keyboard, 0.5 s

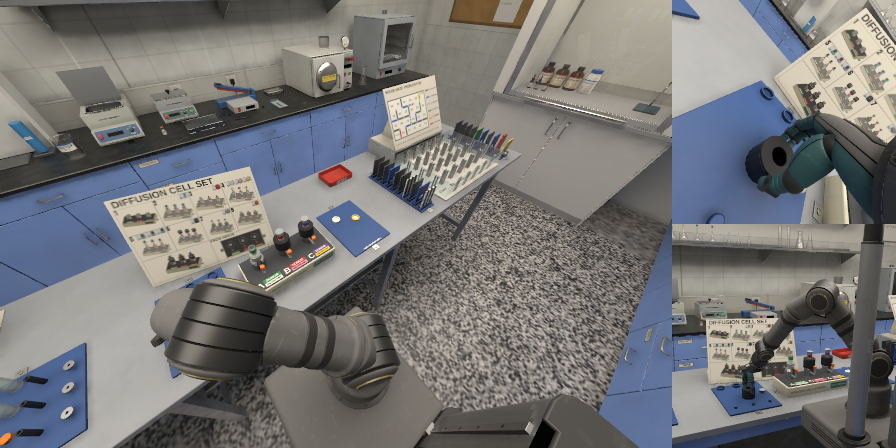R -398 651 264, -1 100 0, -64 0 77, 53, tips 13 6 104, 18 72 105, 3 71 105. Base. Camera 697, 0 73 68, 100 0 0

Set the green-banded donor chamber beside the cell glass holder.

> d14 r71 w14 q13 z6 middle 0 1 0
